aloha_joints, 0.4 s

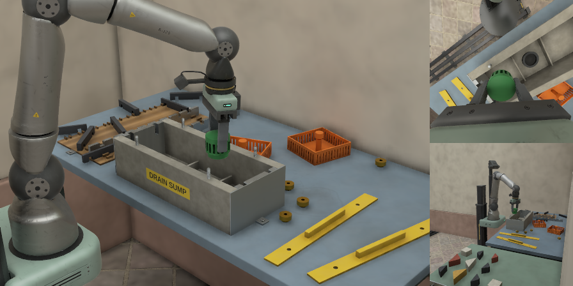R joints 29 5 -3 109 0 68 -4, 383 -211 179, -5 2 -100, 46 89 0, 54. Torso joints 397. Base. Camera -529 -1147 777, 63 65 -42, 71 -70 -2
[0.503, 0.087, -0.049, 1.910, -0.004, 1.195, -0.070, 0.49, 0.397, 0.000, 0.000, 0.000]

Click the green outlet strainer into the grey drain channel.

[0.383, 0.098, 0.063, 2.030, -0.014, 1.066, -0.190, 0.40, 0.397, 0.000, 0.000, 0.000]
